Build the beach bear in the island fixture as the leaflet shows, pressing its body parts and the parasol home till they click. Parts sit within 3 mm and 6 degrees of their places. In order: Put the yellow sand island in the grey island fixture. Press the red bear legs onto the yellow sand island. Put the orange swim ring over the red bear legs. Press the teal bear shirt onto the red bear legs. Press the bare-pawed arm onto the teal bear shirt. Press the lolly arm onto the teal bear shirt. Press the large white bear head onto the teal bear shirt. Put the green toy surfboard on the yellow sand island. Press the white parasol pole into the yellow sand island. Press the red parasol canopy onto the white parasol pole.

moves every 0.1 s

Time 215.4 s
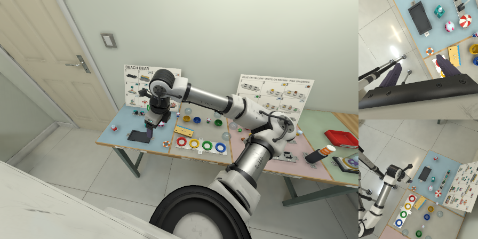C547 R473603333477597509541501591091e571573308 E519547

R533533528504500507500
R532533528504500507496
R532534528504500507500
R533534529504500507496
R533533529504500507500e509539469
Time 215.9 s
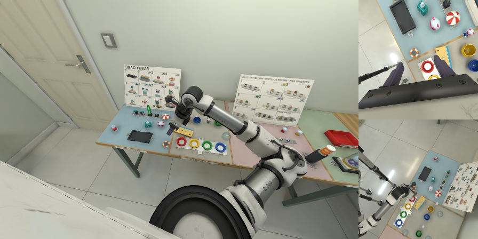C547 R492622350464592515540501592078e582594291 E519547

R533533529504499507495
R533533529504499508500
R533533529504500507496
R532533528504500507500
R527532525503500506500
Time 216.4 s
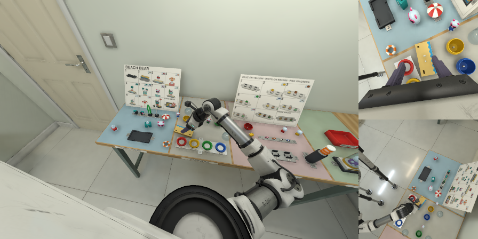C547 R508639364452585520538500592069e583610278 E519547

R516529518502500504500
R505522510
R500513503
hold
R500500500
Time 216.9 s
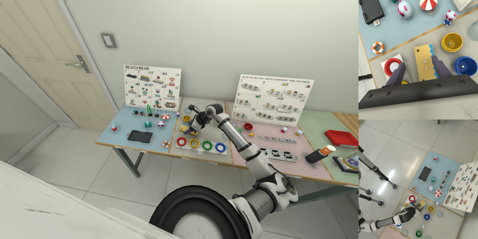C547 R511647368450584521538500592069e581616276 E519547

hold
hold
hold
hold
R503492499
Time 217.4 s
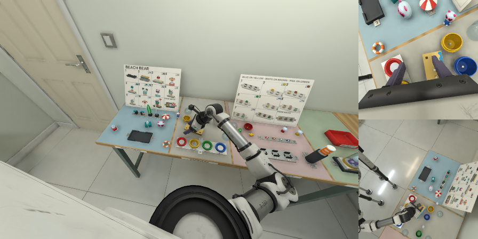C547 R511647368450584521538500592069e581616276 E519547

R509484498
R521480501500501500500
R531484505500502501497
R534496511
R530508512500502500500
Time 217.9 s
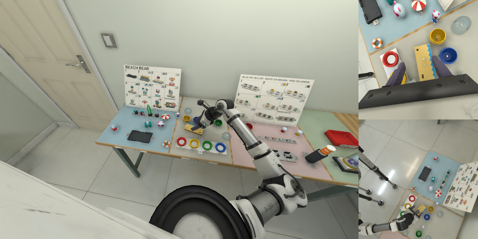C547 R523641370450584522540500592069e584612274 E519547

R516516510
R504516505
R498511502
hold
hold
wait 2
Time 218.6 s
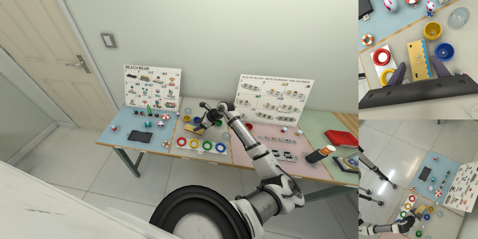C547 R525646372450584522541500591066e583614274 E519547

hold
R497506502
R494512503
R491517504
R492518504e493511503
R495515503
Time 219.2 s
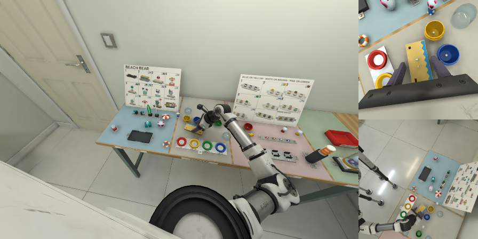C547 R523651373451584522541500591066e581616275 E519547

R497510501
R499505501
hold
hold
R500500499500500500460
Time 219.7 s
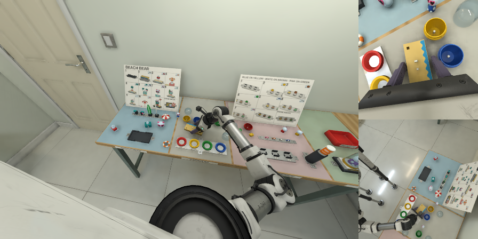C547 R522655374451584522541500591066e580618275 E519547

R500500499500500500460
R500500500500500500460
hold
R500500500500500500460
R500500500500500500490
R500500500500500500490
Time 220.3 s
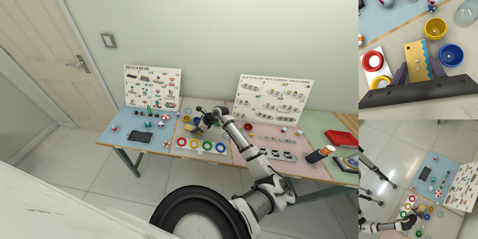C547 R522655374451584523541500591055e580618275 E519547

R500500500500500500490
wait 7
R500491500
R500481499
R500470497500503500500
R499466494500506500500
R498469489500511500500
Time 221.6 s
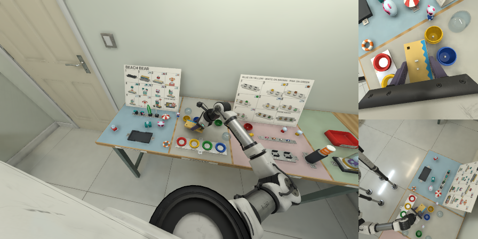C547 R522645373452584525545500589055e583614275 E519547

R498476485500515500500
R498483483500518501500
R498486483500518501500
R498488484500517500500e504502483
R498488484499516500500
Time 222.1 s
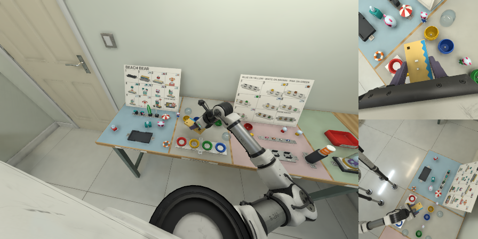C547 R521635365461584538569500572055e586612266 E519547

R499490487499513500500
R500492490500510500500
R499496495500506500500
hold
R500500500
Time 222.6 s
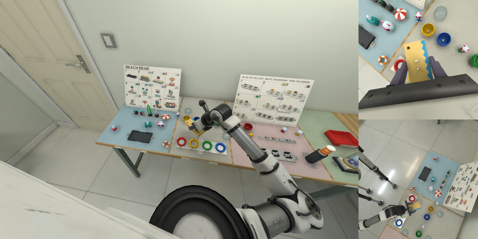C547 R520632361467584543579500561055e587612263 E519547

hold
hold
B500502500
B499505500
B499509500
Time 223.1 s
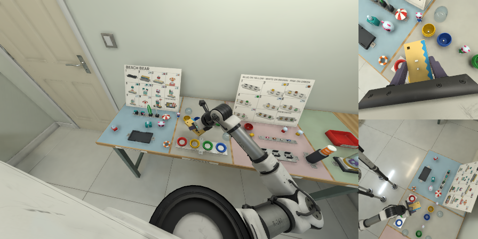C547 R520632361467584543579500561055e587612263 E519547

B498513500
B497518500
B497522500
B496525500
B496528500
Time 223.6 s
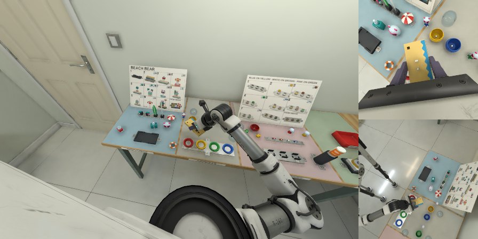C547 R520632361467584543579500561055e588612262 E519547

B495531500
B495534500
B495536500
B495539499
B494541499
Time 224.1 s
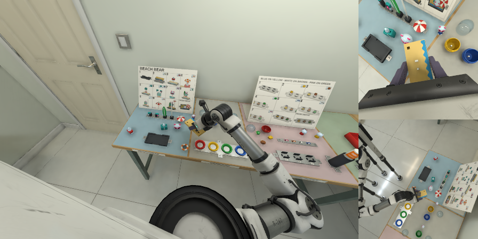C547 R520632361467584543579500561055e589612262 E519547

B493543500
B493545500
B493546500
B493547500
B493547500
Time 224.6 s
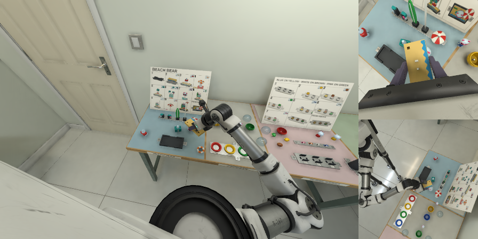C547 R520632361467584543579500561055e589612262 E519547

B493548500
B493548500
B493547500
B494546499
B494545499
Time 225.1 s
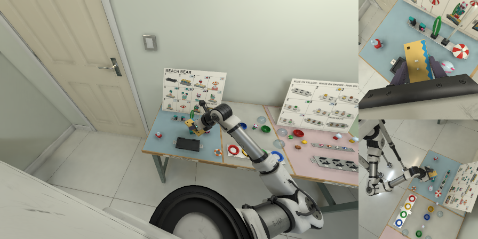C547 R520632361467584543579500561055e589612262 E519547

B494544500
B493542500
B494540500
B494537500
B495535500
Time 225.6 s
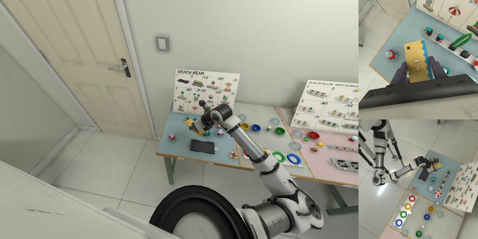C547 R520632361467584543579500561055e587612263 E519547

B495532500
B496529500
B496525500
B497522500
B497518500
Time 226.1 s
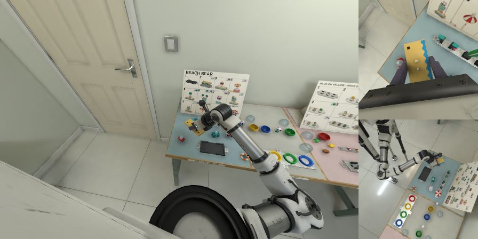C547 R520632361467584543579500561055e587612263 E519547

B498514500
B499510500
B499506500
hold
hold
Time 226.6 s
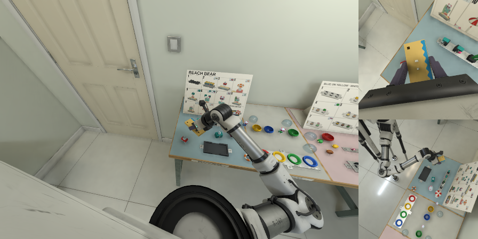C547 R520632361467584543579500561055e587612263 E519547

hold
hold
hold
hold
R500500500500501500500
R502500499500504500500
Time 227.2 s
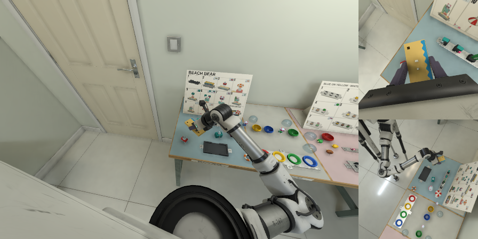C547 R520632361467584544580500560055e587612263 E519547

R504501498500508500500
R507501497500513500500
R509501497500517500500
R509501496500519500500
R509502496500519500500
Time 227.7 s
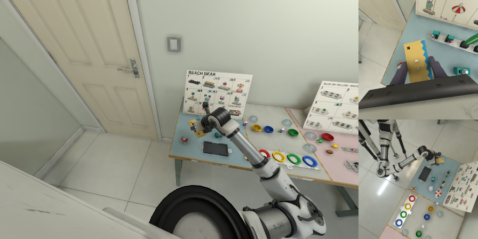C547 R524632359479584551593500537055e587613260 E519547

R510502495500519500500
R510502495500520500500
R510501495499520500500
R510501495499519499500
R510502495500519499500
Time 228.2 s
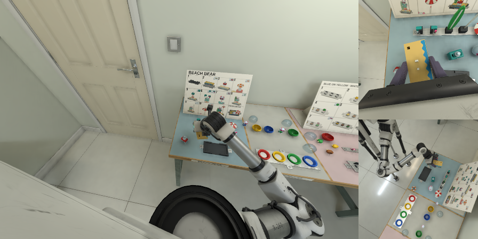C547 R529633356498584554600500504055e587614259 E519547

R510502495500519500500
R510502494500519500500
R510502494500520500500
R510502494500520500500
R510501494499519500500e500497509
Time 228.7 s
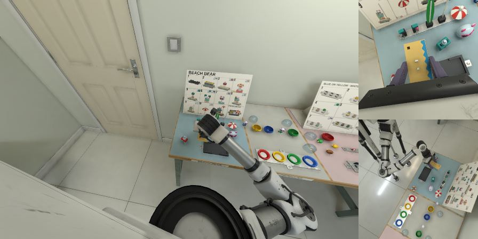C547 R535634354516584552595501470055e585616261 E519547

R510502494499519499500e505486510
R510502493499520499500e507480511
R510502493500520500500e506478511
R510501493500519500500e506479510
R510502493500519500500e504478512
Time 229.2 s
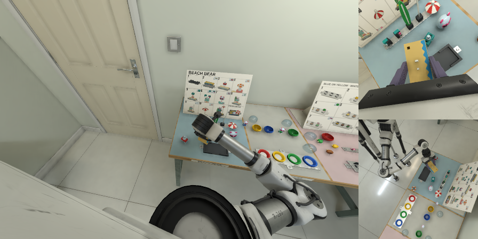C547 R539635351531584545581500442055e588607267 E519547

R509502492499519500500e503479513
R509502492499519500500e502480513
R509501492499520500500e502480513
R509502493500520500500e501480513
R509502493500519500500e500483511
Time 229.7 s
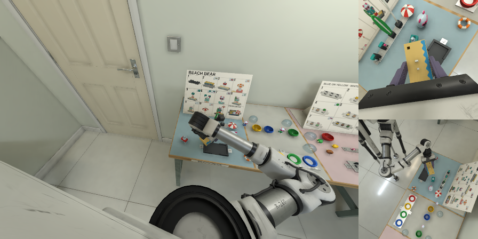C547 R544636346546584530554500416055e589597273 E519547

R508502492500519500500e500484510
R509502491499520500500e499483511
R508503492499520500500e500483510
R508504492499519500500e499485509
R508505492500519499500e499485508
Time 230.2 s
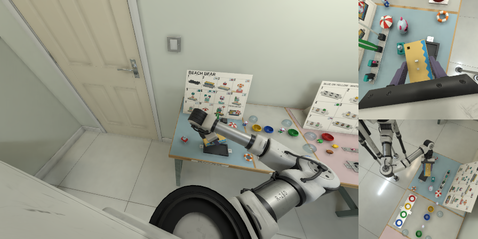C547 R549638342553584512523500403055e589589278 E519547

R508506492500519499500e499484508
R507508492500519500500e499484507
R507511492500519500500e499487506
R507516492500519500500e498491506
R506522493499517500500e498494506
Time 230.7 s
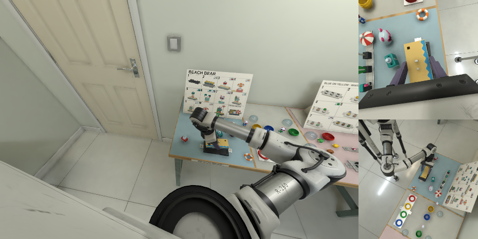C547 R552643338554584494489500401055e588581281 E519547

R504524495500511500500e497491507
R501522498e497489507
R500513499500501501500e498493504
hold
R500500500
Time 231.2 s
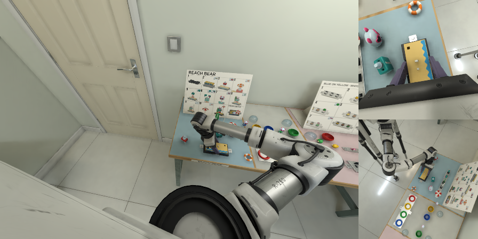C547 R553651337553584490482500402055e587579284 E519547

hold
hold
R500500501500499499500e499496503
R500500502501499498500e497489506
R500500502501499498500e498487505
Re497488505
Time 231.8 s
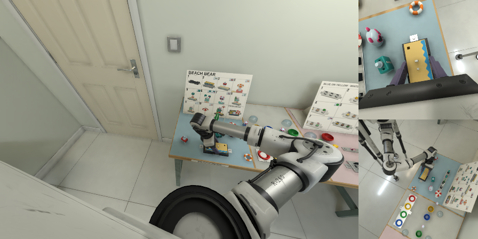C547 R553651338555583492483501401055e586576285 E519547

R500501500
R500504500
R500506500
R500505501
hold
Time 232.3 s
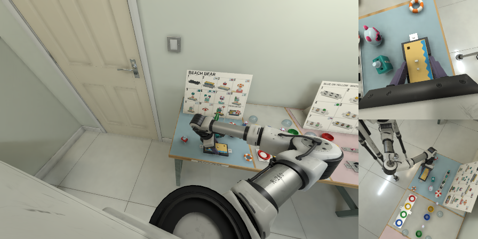C547 R553653338555583492483501401055e586575286 E519547

R500502500
hold
hold
R500501500
R500500500500500500516
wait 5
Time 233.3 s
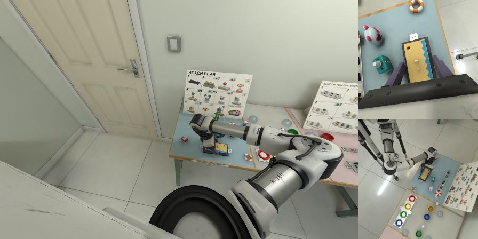C547 R553653338555583492484501401071e586575286 E519547

hold
hold
R495490500e497486504
R490479501500498500500e493472508
R486473504500492500500e492468508
R484475505500486500497e495477504
